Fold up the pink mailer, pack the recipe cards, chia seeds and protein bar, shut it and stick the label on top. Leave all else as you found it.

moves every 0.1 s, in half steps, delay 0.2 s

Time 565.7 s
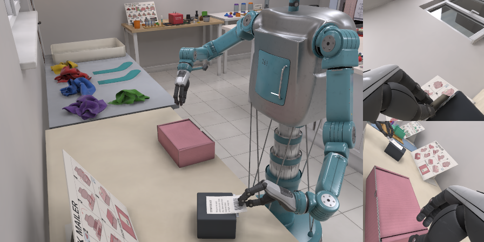C526 R493637586493598484464483408027t515526625i521567626m504568625e536605680 L537655438412547504547588498000t515460625i521448626m504446626e624631489

L513432499i500502498e544498500
L511430500i500502498
L513428501t502489496i500502498
L509442500
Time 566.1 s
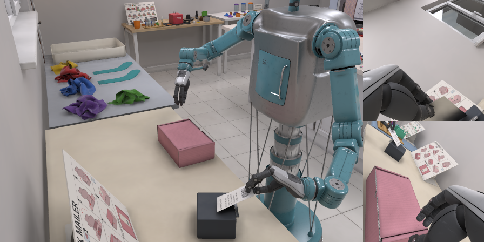C526 R493637586493598484464483408027t515526625i521567626m504568625e535605680 L541642438412547504547588498000t515460624i521450625m504446625e632632490

L504470500
hold
hold
hold
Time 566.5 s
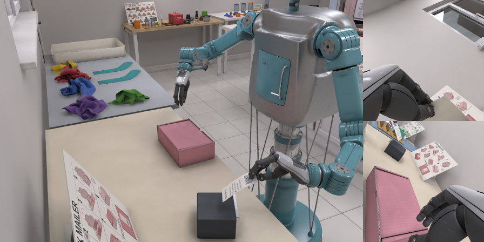C526 R493637586493598484464483408027t515526625i521567626m504568625e535605680 L543633438412547504547588498000t515460624i521450625m504446625e638631489

hold
Le485506511
Le475512518
L491500519502498490500
